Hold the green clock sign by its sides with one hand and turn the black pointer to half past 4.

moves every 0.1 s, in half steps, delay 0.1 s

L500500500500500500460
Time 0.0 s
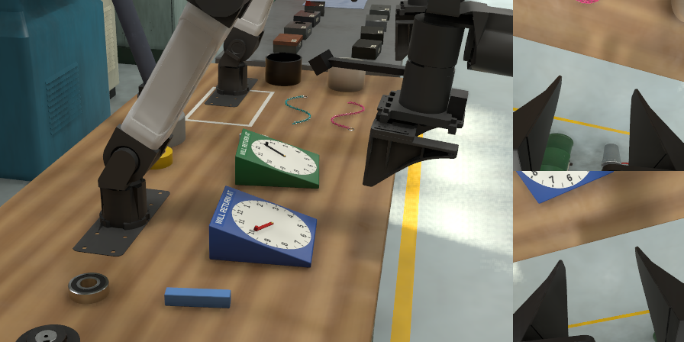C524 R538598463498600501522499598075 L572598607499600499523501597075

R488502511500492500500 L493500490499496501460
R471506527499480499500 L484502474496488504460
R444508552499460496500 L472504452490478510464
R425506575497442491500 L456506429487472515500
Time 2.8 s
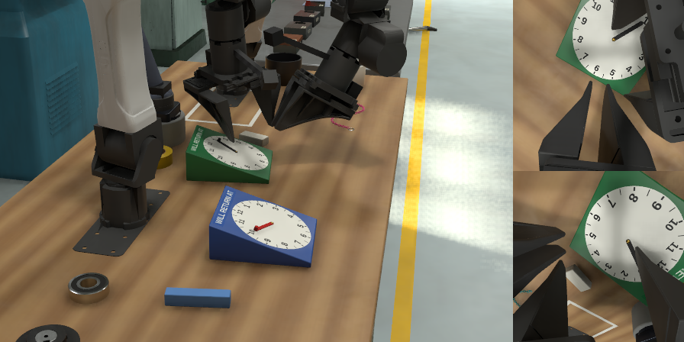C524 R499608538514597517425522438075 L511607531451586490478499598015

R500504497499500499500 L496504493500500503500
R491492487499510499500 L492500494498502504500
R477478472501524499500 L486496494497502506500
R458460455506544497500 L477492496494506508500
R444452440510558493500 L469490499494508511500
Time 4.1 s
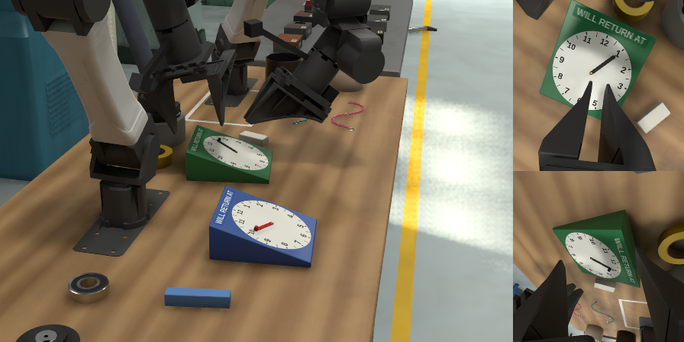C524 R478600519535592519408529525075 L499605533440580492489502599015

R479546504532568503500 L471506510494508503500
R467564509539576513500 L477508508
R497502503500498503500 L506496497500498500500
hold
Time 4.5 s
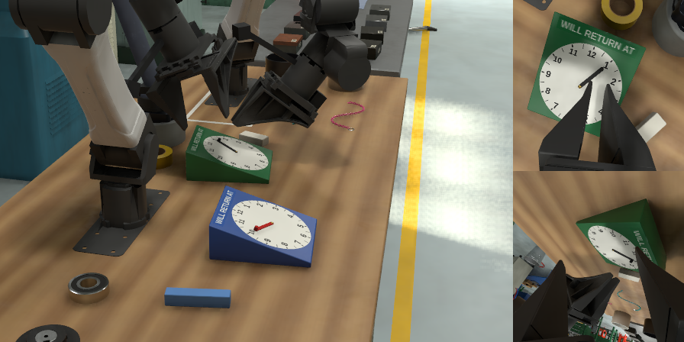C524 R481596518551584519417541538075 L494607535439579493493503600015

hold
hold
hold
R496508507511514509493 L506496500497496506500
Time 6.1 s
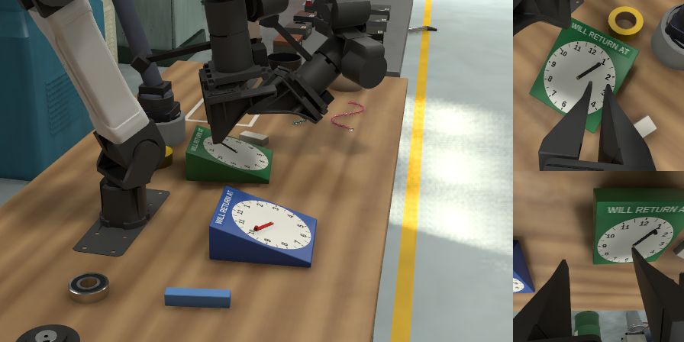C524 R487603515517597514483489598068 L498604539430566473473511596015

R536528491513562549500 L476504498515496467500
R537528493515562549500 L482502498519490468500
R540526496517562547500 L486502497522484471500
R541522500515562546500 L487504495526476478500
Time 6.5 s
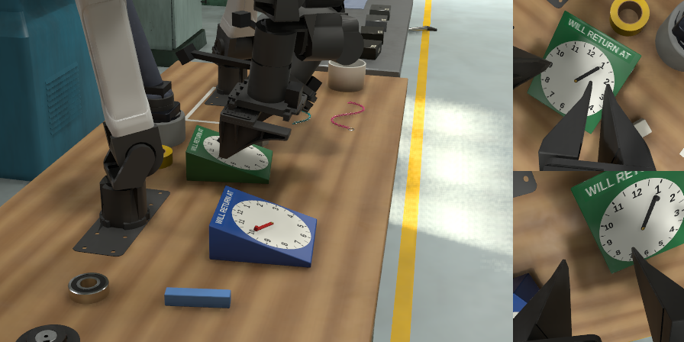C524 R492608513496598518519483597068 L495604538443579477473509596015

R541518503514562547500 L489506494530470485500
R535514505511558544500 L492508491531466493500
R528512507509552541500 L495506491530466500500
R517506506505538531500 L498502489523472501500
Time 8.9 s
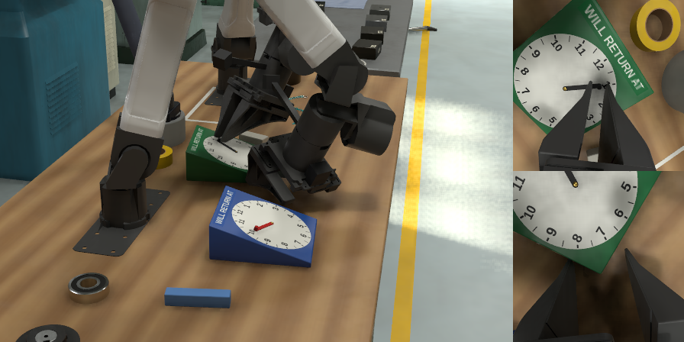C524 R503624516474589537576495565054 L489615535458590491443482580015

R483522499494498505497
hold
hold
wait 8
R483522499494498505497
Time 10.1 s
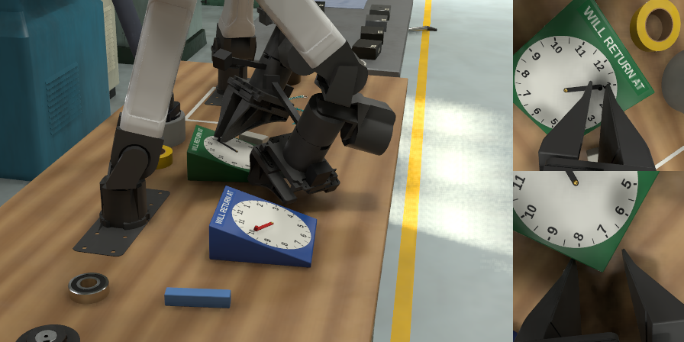C524 R503624516474589538576495565049 L489615535458590491443482580015

R483522499494498505496
hold
R482522498494498505497
hold
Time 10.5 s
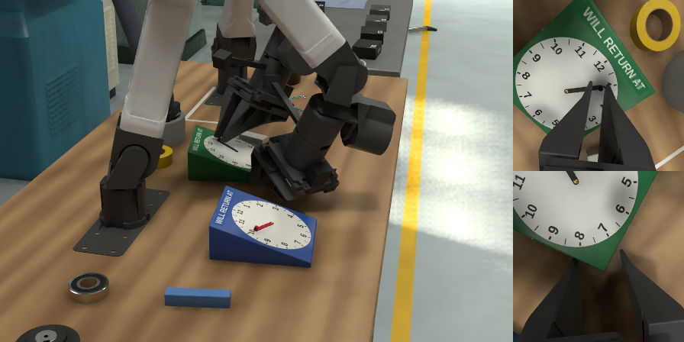C524 R503624516474589538576495564045 L489615535458590491443482580015

R480522497493498507497
hold
hold
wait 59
L497504503500492497497
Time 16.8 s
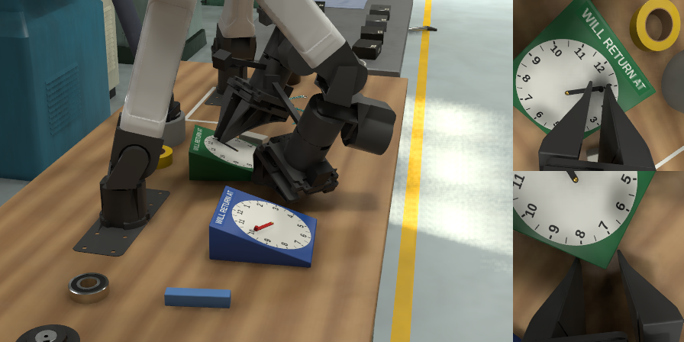C524 R503624516475589538576494564039 L489615535457590491443481580015

L497496503499486496500
L497494503499488496497
hold
L501494499497498497497
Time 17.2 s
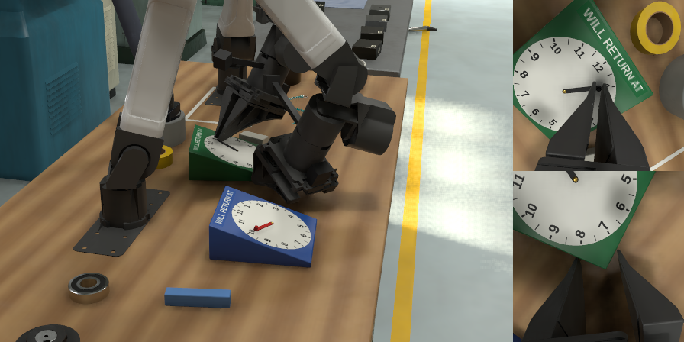C524 R503624516475589538576494564039 L488615535459590489438481577007

hold
R480522497493498507497
R480522497493498507496 L501496499497502497500
L506504500492510494500
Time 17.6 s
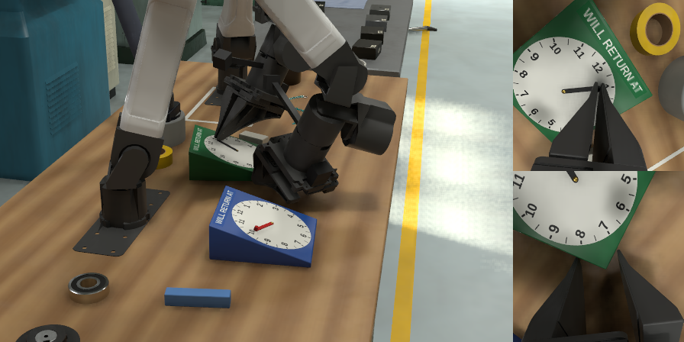C524 R503624516475589538576494564037 L488615535458590489438481576004

L511510500486524491509
L517510503476542486500
L521510505468556483500
L527512508465566480500
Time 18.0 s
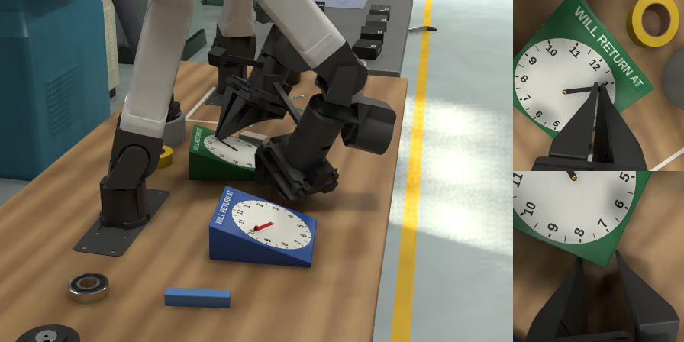C524 R503624517475589539576493564035 L489615536460591488448488585004

L531514507462568480500
L534512504462568480500
L535512500462568483500
L537512496462568483500
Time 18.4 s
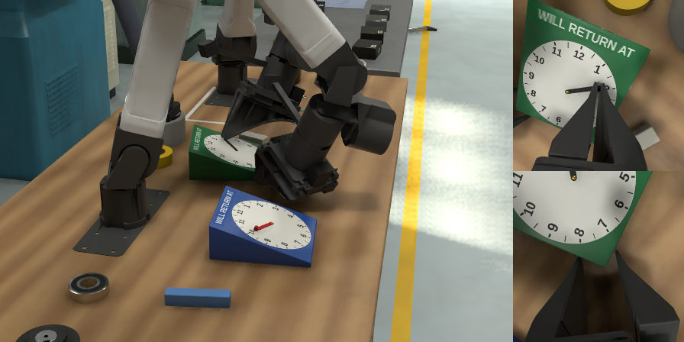C524 R503624517475589539576493564035 L492616539462591484489513599005

L540512490460568483500
L542514486457566483500
L540514482455566484500
L539514477455564484500
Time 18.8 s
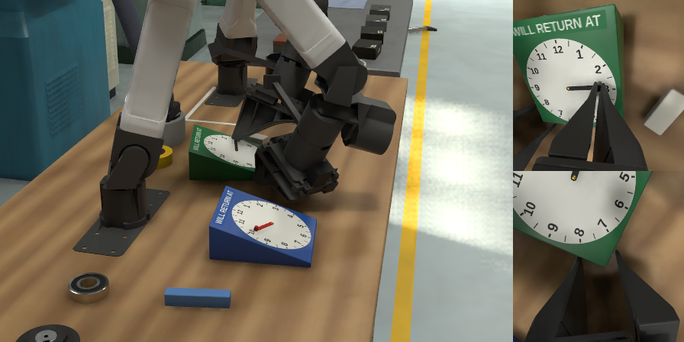C524 R503624517475589539576493564035 L496617541461590481528531591005

L536512474457560486500
L529510473459550489500
L524508473465540492500
L518506475472528493500
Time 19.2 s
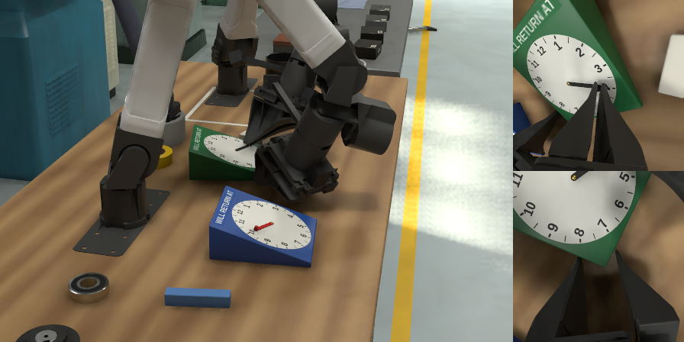C524 R503624517475589539576493564035 L501618539459588475563547562005

L513506479479520495500
hold
hold
hold
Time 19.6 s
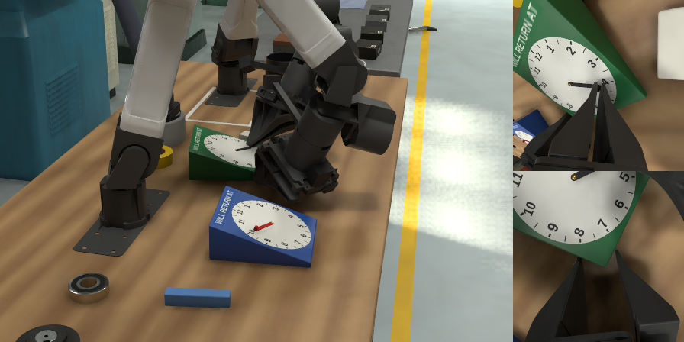C524 R503624517475589539576493564035 L502619539456585472573552543005

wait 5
L510502485494508500500
L509500489494514503500
L509500489493516504500
L509500489491516503500
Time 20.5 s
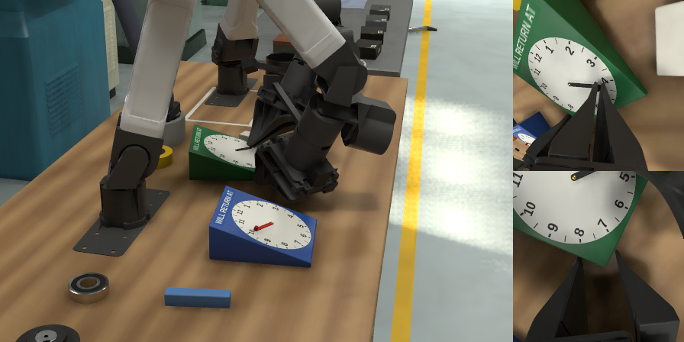C524 R503624517475589539576493564035 L502619538455585473574553541005

L509500489494512503500
hold
hold
hold
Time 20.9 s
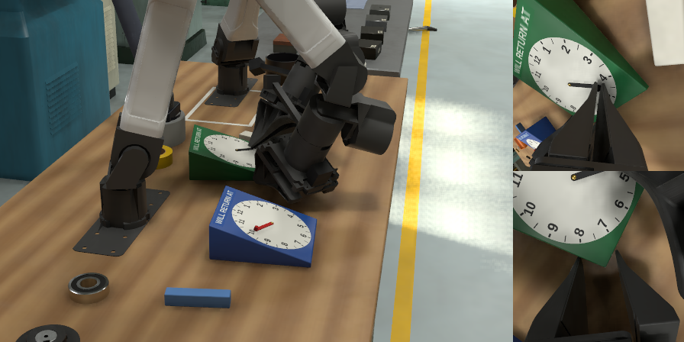C524 R503624517475589539576493564035 L503619538451584476577555533005

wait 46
L506494492
L507490493497500500510
L507488493497500500505
R479520495493496507511
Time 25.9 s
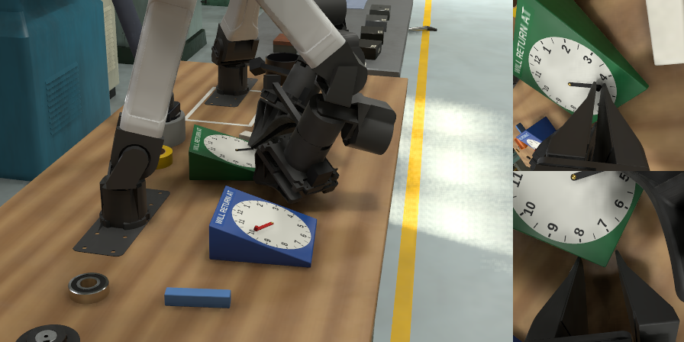C524 R503624517476589539576493564035 L503618538451584476577555533015

R489508497496498504500 L510486496497500500505
R504496502500500500506 L514474498
R517474498502500496500 L517454501
R526446492502500493525 L517436509497500500540
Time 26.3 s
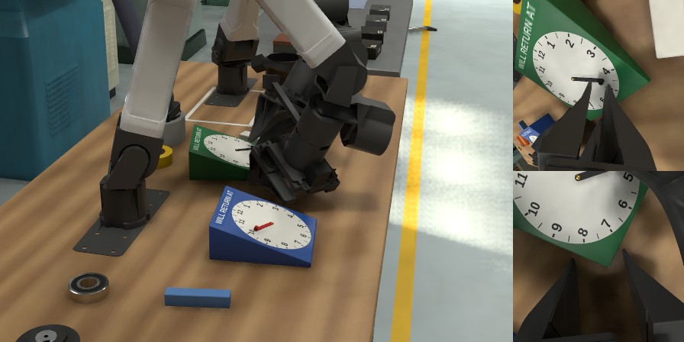C524 R503624516474589538576494564050 L504617537451584475577555532016

R532406484 L510422534497500500540
R533382477 L504416560497500500537
R531402474500500497500 L496426572497500500500
R523444475499500501500 L489446576
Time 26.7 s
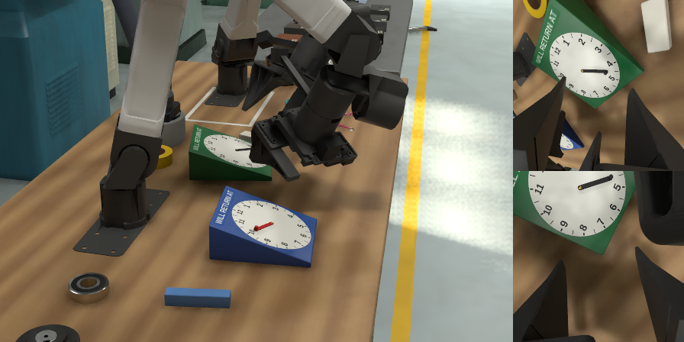C524 R507610514476589539576493564075 L506606543451584476577555533075

R513476482 L488470558
hold
L495494513501500501500
L497496508
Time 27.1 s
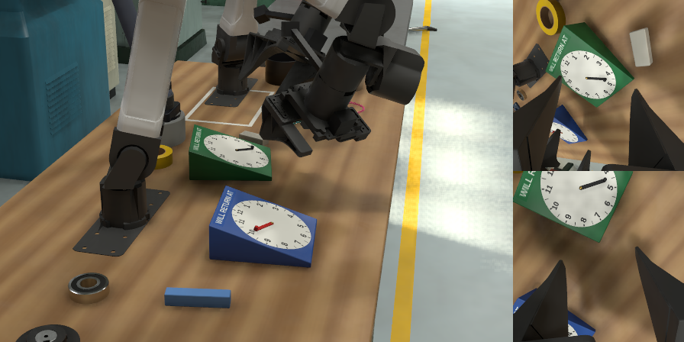C524 R510603511476589539576493564075 L505599552451584475577555532075

hold
hold
hold
hold
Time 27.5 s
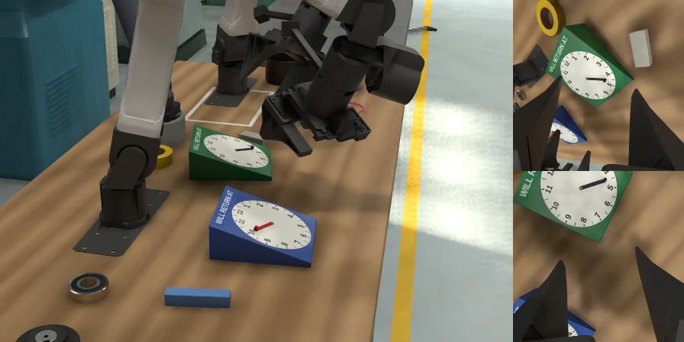C524 R510603511476589539576493564075 L505599552451584475577555533075

hold
hold
hold
hold
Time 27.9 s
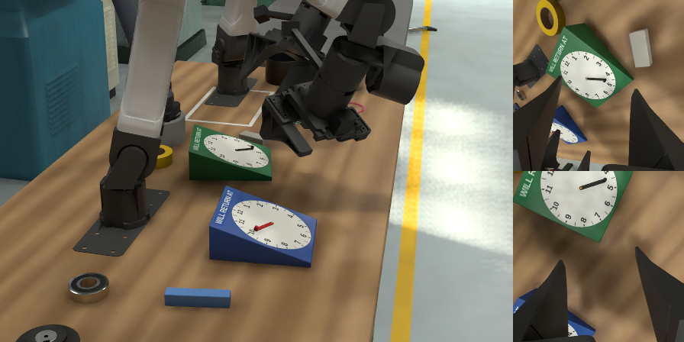C524 R510603511476589539576493564075 L505599552451584475577555533075

done
